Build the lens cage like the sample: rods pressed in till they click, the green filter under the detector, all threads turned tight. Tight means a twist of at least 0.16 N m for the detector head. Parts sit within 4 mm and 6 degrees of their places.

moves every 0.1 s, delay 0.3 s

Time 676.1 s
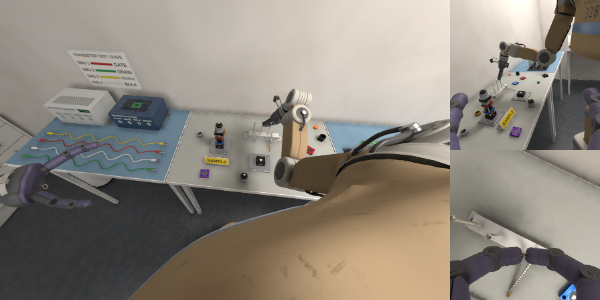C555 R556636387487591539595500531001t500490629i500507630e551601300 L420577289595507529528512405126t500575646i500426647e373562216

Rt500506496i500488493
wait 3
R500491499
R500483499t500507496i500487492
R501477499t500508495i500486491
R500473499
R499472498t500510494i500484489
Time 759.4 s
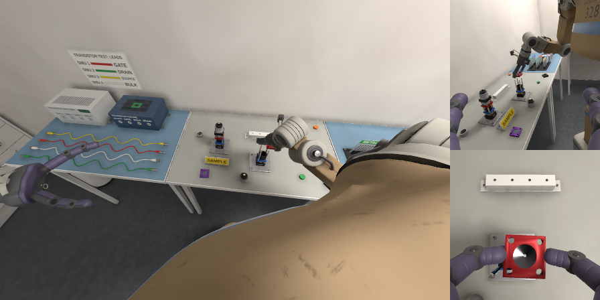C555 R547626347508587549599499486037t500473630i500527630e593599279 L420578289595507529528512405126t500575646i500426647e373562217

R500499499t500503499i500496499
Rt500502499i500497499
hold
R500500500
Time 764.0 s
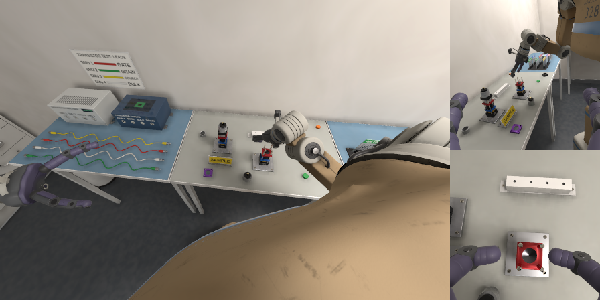C555 R545622349504587549600500491048t500467630i500532631e589601281 L420578289595507529528512405126t500575646i500426647e373562217

R512499501 B504512500
R512498501 B504511500
R513498501 B504512500
R515499502 B505513500
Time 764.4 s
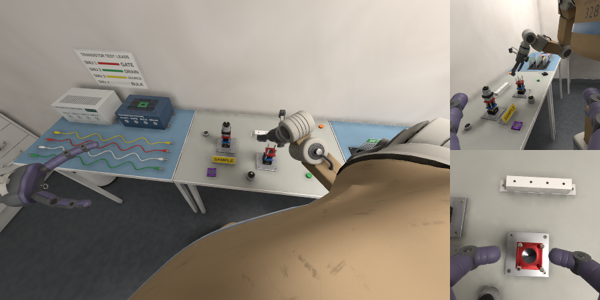C555 R549622349504587549600500491048t500467630i500532631e590601278 L420578289595507529528512405126t500575646i500426647e373562217

R515499502 B505514500
R514499502 B505514500
R515499502 B505514500
R517499502 B505515500
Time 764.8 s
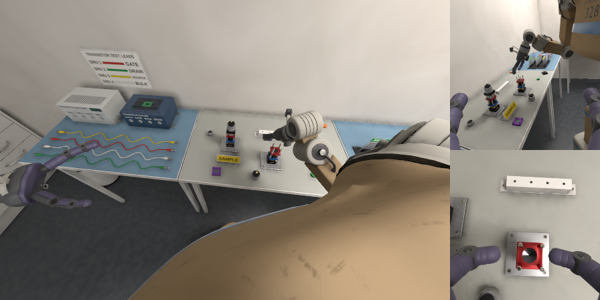C555 R555622351504587549600501491048t500467630i500532631e589602275 L420578289595507529528512405126t500575646i500426647e374562217

R517499502 B505515500
R516499502 B505515500
R516499503 B506516500
R517499503 B506516500
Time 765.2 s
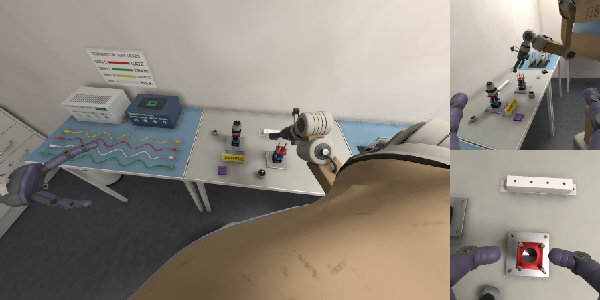C555 R561622352504587549600501491048t500467630i500532631e587604271 L420578289595507529528512405126t500575646i500426647e374562217

R517499502 B506516500
R517499502 B505516500
R518499502 B505516500
R518499502 B505516500
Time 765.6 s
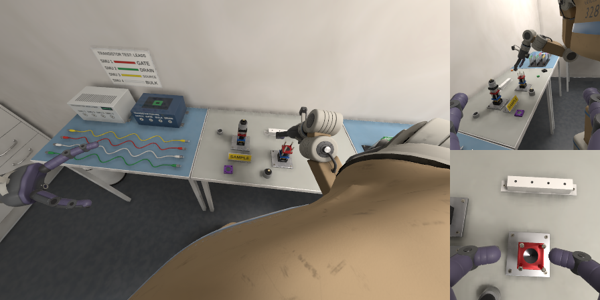C555 R569622353504587549600501491048t500467630i500532631e583605270 L420578289595507529528512405126t500575646i500426647e374562217

R518499503 B506516500
R516499502 B506515500
R516499502 B505515500
R517499502 B505515500
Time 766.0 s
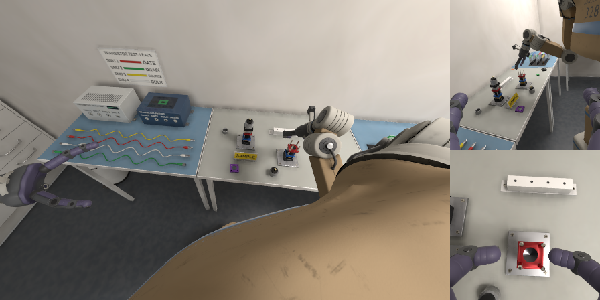C555 R576622355504587550600501491048t500467630i500532631e578606271 L420578289595507529528512405126t500575646i500426647e374562217

R517499502 B505515500
R516499502 B505515500
R514499502 B505514500
R514499501 B505513500
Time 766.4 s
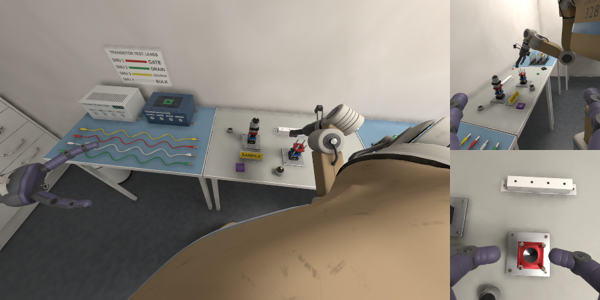C555 R583622356504587550600501491048t500467630i500532631e575607274 L420578289595507529528512405126t500575646i500426647e374562217

R514499502 B505513499
R514499502 B504513499
R513499501 B504512500
R512499500 B504511501
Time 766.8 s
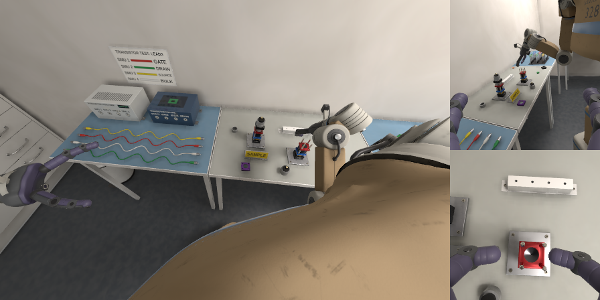C555 R589622357504587550600501491048t500467630i500532631e573607277 L420578289595507529528512405126t500575646i500426647e374562217

R511499501 B504510500
R511499502 B503510500
R510499501 B503509500
R510499500 B503508500
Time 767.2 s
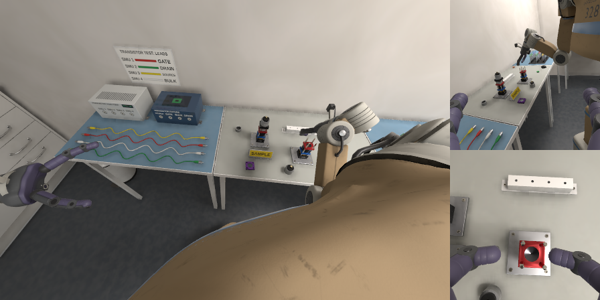C555 R594622358504587550600501491048t500467630i500532631e571607280 L420578289595507529528512405126t500575646i500426647e374562217

R508499501 B503507500
R507499501 B502507500
R507499500 B502506500
R505498499 B502505500
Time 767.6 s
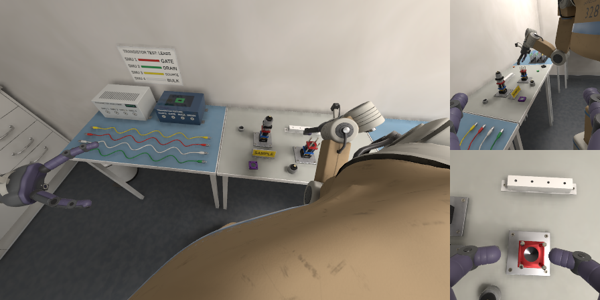C555 R598622359504587550600500491048t500467630i500532631e570606283 L420578289595507529528512405126t500575646i500426647e373562217

R504499500 B501504500
R504499500 B501503500
hold
hold
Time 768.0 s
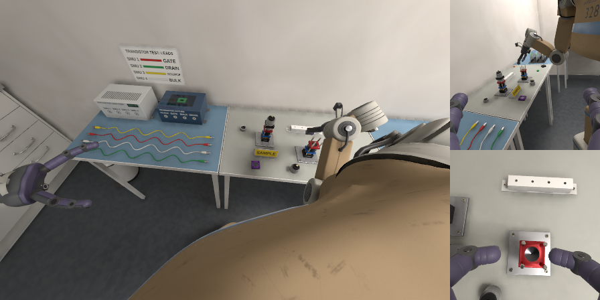C555 R600622359504587550600500491048t500467630i500532631e571606284 L420578289595507529528512405126t500575646i500426647e373562217

hold
hold
R501499499
hold
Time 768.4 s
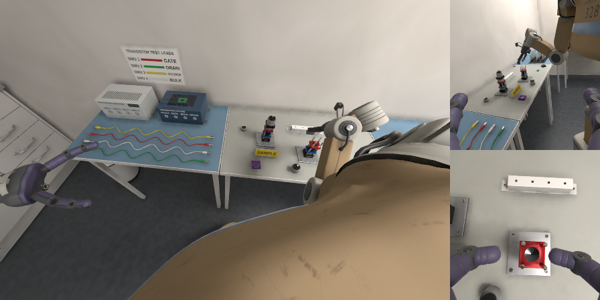C555 R601622359504587550600500491048t500467630i500532631e571606285 L420578289595507529528512405126t500575646i500426647e373562217

hold
R496500506
R492501516500499500500
R486502527500497500500
R480503537500496500500
R477504543501497500500
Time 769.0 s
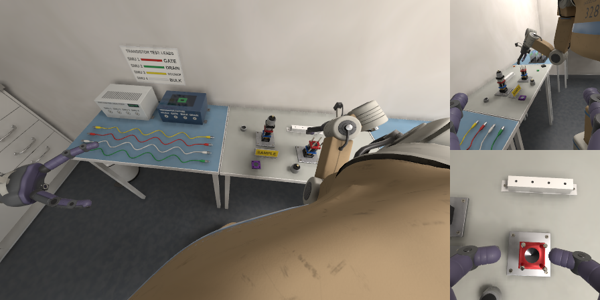C555 R600622361504587549600500491048t500467630i500532631e570606286 L420578289595507529528512405126t500575646i500426647e373562217

R476504544501497500500
R474504544501496500500
R472504543501496500500
R466505539501496500500
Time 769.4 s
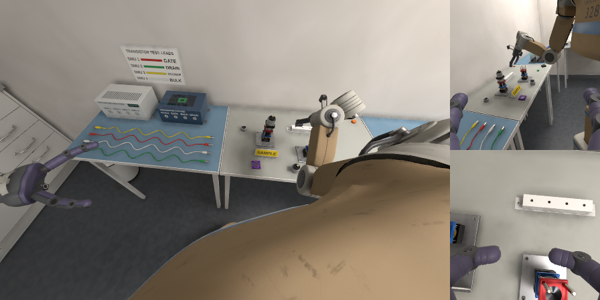C555 R592624376502587549600500495048t500467630i500532631e566603296 L420578289595507529528512405126t500575646i500426647e373562217

R460505533501495500500
R455504523501495500500
R451504515501496500500
R449504507501496500500
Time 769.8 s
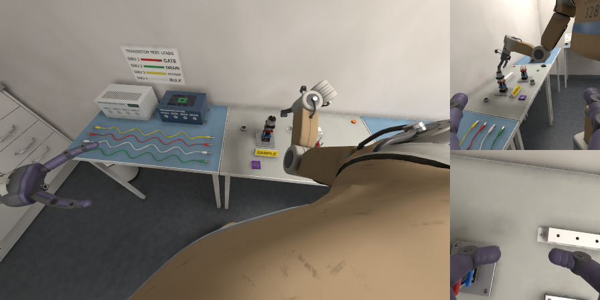C555 R579627395499587549600500501048t500467630i500532631e557596309 L420578289595507529528512405126t500575646i500426647e373562216

R447505501501496500500
R448507498501496500500
R450509497500496501500
R453517497500496501500
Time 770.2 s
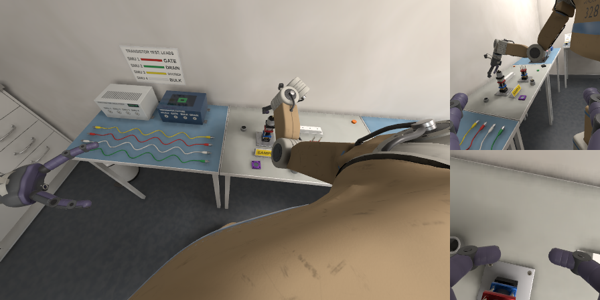C555 R558630403496587549600500508048t500467630i500532631e548593312 L420578289595507529528512405126t500575646i500426647e373562216

R459525497501497500500
R469534497
R481538497500499500500
R492531498500499501500
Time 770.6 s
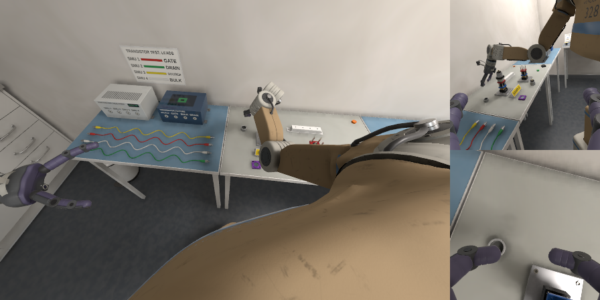C555 R536636402493587549599500514048t500467630i500532631e538592309 L420578289595507529528512405126t500575646i500426647e373562216

R499521498
R502510498
R502503499
hold
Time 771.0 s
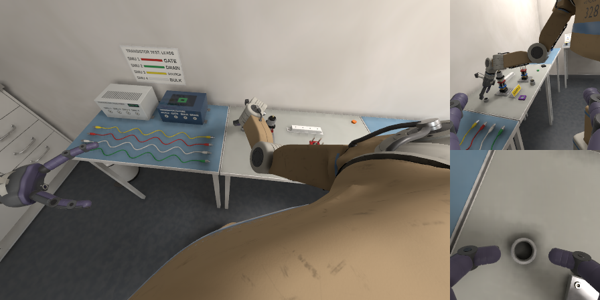C555 R526651402492587549599500516048t500467630i500532631e532591307 L420578289595507529528512405126t500575646i500426647e373562216

hold
hold
hold
R502498499
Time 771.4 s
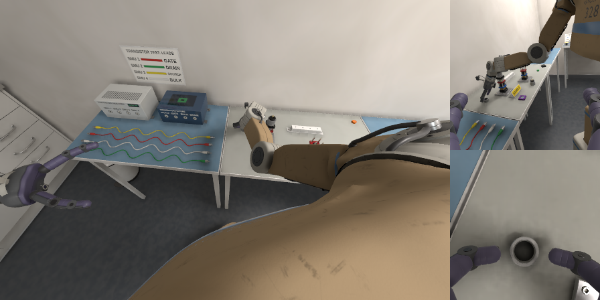C555 R526654401492587549599500516048t500467630i500532631e533591307 L420578289595507529528512405126t500575646i500426647e373562216

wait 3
R500504500
R499509501
R500512501
R500511500
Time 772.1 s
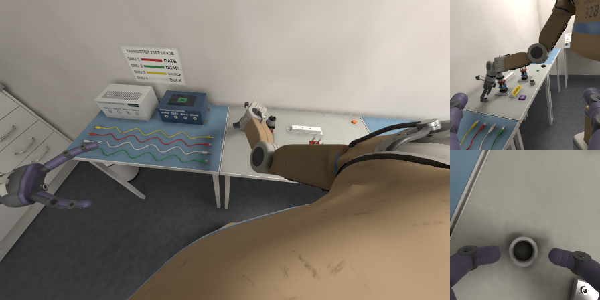C555 R526654402492587549599500516048t500467630i500532631e533591307 L420578289595507529528512405126t500575646i500426647e373562216

R501506499
hold
R501499499
hold
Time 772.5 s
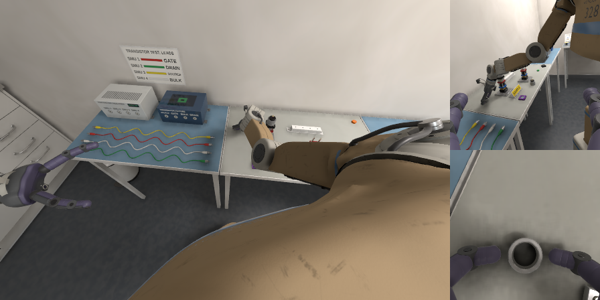C555 R525660402492587549599500516048t500467630i500532631e533590309 L420578289595507529528512405126t500575646i500426647e373562216

hold
Rt500504500i500495500
hold
Ri500495500
Rt500506500i500495500
Ri500495500
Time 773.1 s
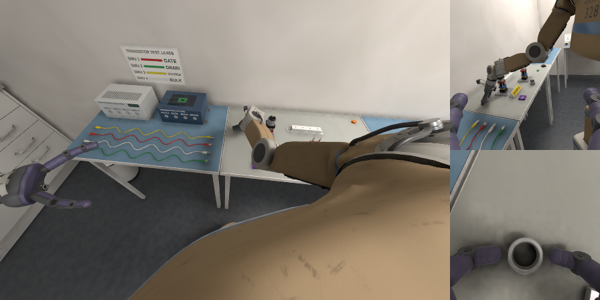C555 R525660402492587549599500516046t500468630i500531631e534590309 L420578289595507529528512405126t500575646i500426647e373562216

Ri500495500
Rt500503500i500495500
Rt500499499i500498499
Rt500501498i500495497
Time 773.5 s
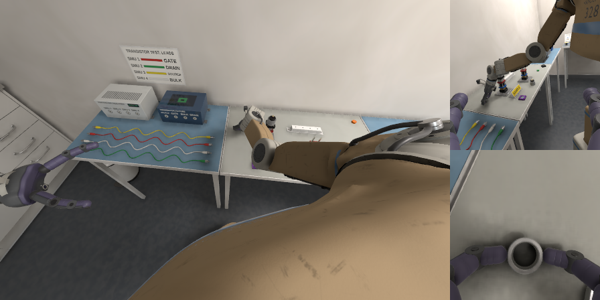C555 R525660402492587549599500516033t500475630i500525631e534590309 L420578289595507529528512405126t500575646i500426647e373562216

Rt500503498i500493496
Rt500504498
Rt500506498i500493498
hold
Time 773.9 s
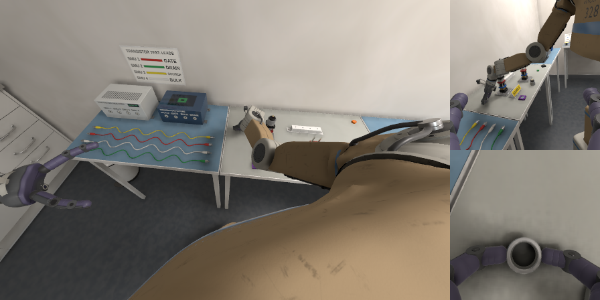C555 R525660402492587549599500516031t500475630i500522630e534590309 L420578289595507529528512405126t500575646i500426647e373562216

Ri500493498
Ri500492498
R501497499
R501493499
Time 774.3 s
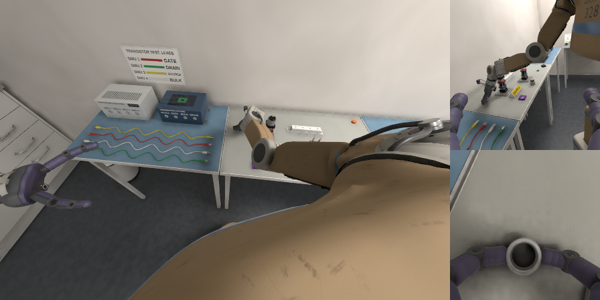C555 R525660402492587549599500516029t500476629i500522630e534590309 L420578289595507529528512405126t500575646i500426647e373562216

R501487499
R501479498
R501470498
R503459498
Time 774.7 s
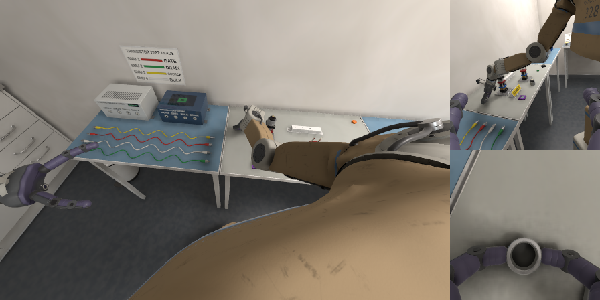C555 R525659402492587549599500516029t500476629i500521630e533590308 L420578289595507529528512405126t500575646i500426647e373562216

R505450498
R511449494500501499500
R517449490500502499500e524502511
R525455486499503500500e539504514
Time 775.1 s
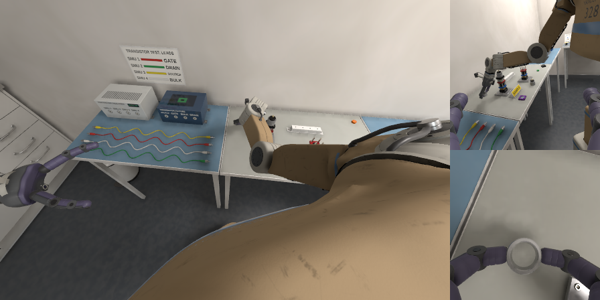C555 R526646402492586550599500516029t500476629i500521631e532591307 L420578289595507529528512405126t500575646i500426647e373562216

R532459483499503501500e555502517
R538466480499503501500e567501512
R542473477499504500500e565500503
R544477475499504500500e557498495
